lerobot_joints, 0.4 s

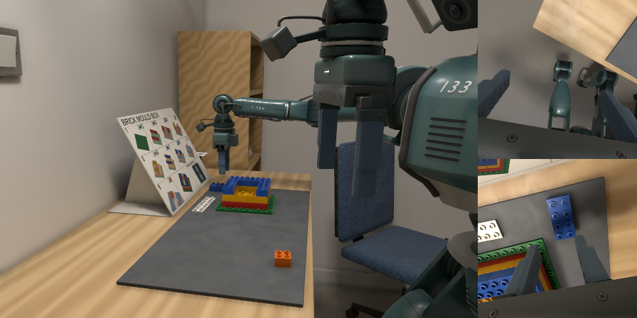R joints 64 71 -57 65 -100 95 7, 447 -581 86, -2 1 -100, -27 -96 -1, 42. L joints 128 57 -101 119 118 -99 62, 350 226 272, 0 0 -100, 0 -100 0, 110. Torso joints 320. Base. Camera 499 632 368, -8 -98 -20, -100 8 2
{"right_j1.pos": 64.1, "right_j2.pos": 71.4, "right_j3.pos": -56.7, "right_j4.pos": 65.1, "right_j5.pos": -100.4, "right_j6.pos": 95.4, "right_j7.pos": 6.5, "right_grip.pos": 38, "left_j1.pos": 128.0, "left_j2.pos": 57.3, "left_j3.pos": -100.9, "left_j4.pos": 119.4, "left_j5.pos": 118.2, "left_j6.pos": -98.6, "left_j7.pos": 62.4, "left_grip.pos": 100, "t1.pos": 320.0, "forward.pos": 0.0, "left.pos": 0.0, "turn_left.pos": 0.0}

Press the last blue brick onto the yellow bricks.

{"right_j1.pos": 62.8, "right_j2.pos": 67.2, "right_j3.pos": -57.7, "right_j4.pos": 56.8, "right_j5.pos": -102.5, "right_j6.pos": 90.7, "right_j7.pos": 2.9, "right_grip.pos": 38, "left_j1.pos": 128.0, "left_j2.pos": 57.3, "left_j3.pos": -100.9, "left_j4.pos": 119.4, "left_j5.pos": 118.2, "left_j6.pos": -98.6, "left_j7.pos": 62.4, "left_grip.pos": 100, "t1.pos": 320.1, "forward.pos": -0.1, "left.pos": -0.1, "turn_left.pos": 0.0}
